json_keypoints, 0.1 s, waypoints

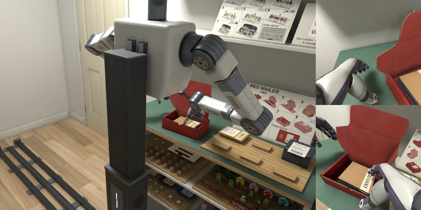R 390 34 961, -4 37 -93, 99 12 1, 84, tips 15 -3 124, 21 96 125, 4 96 125, -13 97 121, -28 97 106. L 472 299 985, 6 -49 -87, -99 -12 0, 83, tips 15 2 124, 21 -96 126, 4 -96 125, -13 -97 122, -27 -94 107. Base. Camera -679 -656 1590, 69 60 -40, 67 -74 4
{"right": {"points": [395.1, -10.7, 1072.6, 338.8, 27.8, 961.1, 441.8, 40.3, 961.6], "thumb": [15.3, -2.7, 124.0], "index": [20.9, 95.9, 125.4], "middle": [4.0, 96.2, 125.2], "ring": [-12.8, 96.7, 121.4], "little": [-27.6, 97.2, 106.0]}, "left": {"points": [464.4, 357.4, 1089.1, 420.7, 292.3, 984.7, 522.9, 304.9, 984.9], "thumb": [15.1, 2.2, 124.4], "index": [21.0, -96.0, 125.5], "middle": [3.6, -95.7, 125.2], "ring": [-12.8, -96.9, 121.6], "little": [-27.5, -93.6, 107.1]}, "base": [0.0, 0.0, 0.000]}

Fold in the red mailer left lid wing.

{"right": {"points": [396.6, -9.6, 1045.2, 339.4, 29.6, 934.2, 443.4, 42.0, 934.4], "thumb": [15.4, -2.7, 124.0], "index": [20.8, 96.1, 125.3], "middle": [3.7, 96.1, 125.3], "ring": [-12.9, 97.4, 121.3], "little": [-27.8, 98.2, 105.9]}, "left": {"points": [465.4, 338.0, 1089.0, 421.8, 274.2, 983.7, 523.9, 286.9, 984.0], "thumb": [15.0, 2.2, 124.7], "index": [21.0, -96.1, 125.5], "middle": [3.6, -95.6, 125.2], "ring": [-13.5, -96.3, 121.9], "little": [-27.4, -93.8, 107.0]}, "base": [0.0, -0.3, 0.000]}
